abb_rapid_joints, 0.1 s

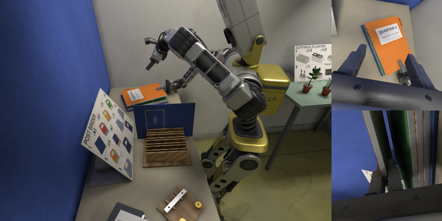R joints 60 61 -120 61 63 61 -66, 524 -396 858, 84 54 -5, -4 -3 -100, 7. L joints 128 -9 -110 77 95 -54 -86, 504 -169 1157, 60 -27 -75, -4 -95 31, 70. Torso joints 438. Base. Camera 220 776 1540, 17 -79 -59, -98 -19 -2
T_ROB_R: MoveAbsJ [60.2,60.9,-119.9,61.0,63.3,61.1,-66.4], vmax, fine, tool0;
T_ROB_R: g_MoveTo 6.8;
T_ROB_L: MoveAbsJ [127.6,-9.1,-110.4,76.6,95.5,-54.2,-86.1], vmax, fine, tool0;
T_ROB_L: g_MoveTo 70.4;
Set_torso [437.9];
Set_base [0.0,0.0,0.0];

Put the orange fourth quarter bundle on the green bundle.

T_ROB_R: MoveAbsJ [60.8,61.3,-120.1,61.7,62.8,59.8,-66.4], vmax, fine, tool0;
T_ROB_R: g_MoveTo 0.0;
T_ROB_L: MoveAbsJ [127.6,-9.1,-110.4,76.7,95.5,-54.1,-86.0], vmax, fine, tool0;
